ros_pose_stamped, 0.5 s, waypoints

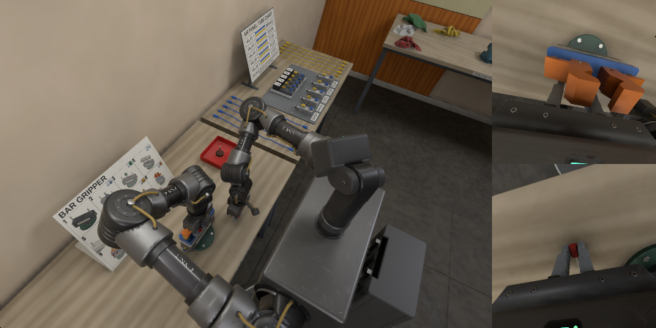R 361 -171 815, 0 0 -100, -3 100 0, 17. L 419 13 936, 0 0 -100, 3 -100 0, 34. Base. Camera 103 384 1886, 27 -59 -76, -86 -50 9
right_pose: {position: {x: 0.3608, y: -0.1707, z: 0.8146}, orientation: {x: 0.014, y: -1.000, z: -0.002, w: 0.002}}
right_gripper: {position: 0.0165}
left_pose: {position: {x: 0.4193, y: 0.0128, z: 0.9356}, orientation: {x: -1.000, y: -0.017, z: -0.002, w: 0.002}}
left_gripper: {position: 0.0335}
base: {forward: 0.0000, left: 0.0000, turn_left: 0.000}

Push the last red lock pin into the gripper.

right_pose: {position: {x: 0.3602, y: -0.1610, z: 0.8406}, orientation: {x: 0.014, y: -1.000, z: -0.002, w: 0.001}}
right_gripper: {position: 0.0097}
left_pose: {position: {x: 0.4190, y: 0.0124, z: 0.9772}, orientation: {x: -1.000, y: -0.017, z: -0.002, w: 0.002}}
